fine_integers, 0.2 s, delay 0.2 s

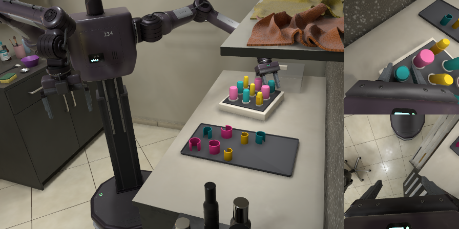R 540 -133 328, 0 0 -100, 0 100 0, 110. L 201 776 84, 63 1 -78, 2 -100 0, 50. Base. Camera 1476 4 780, -85 17 -49, 24 97 -9
53950,-13271,32799,5,-31395,40,11000,20071,77610,8441,-29562,-332,-10382,4975,0,0,0

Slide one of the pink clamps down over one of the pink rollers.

53936,-13337,32808,4,-31410,15,11000,20270,77201,13962,-29556,-335,-10379,4975,-2,2,0
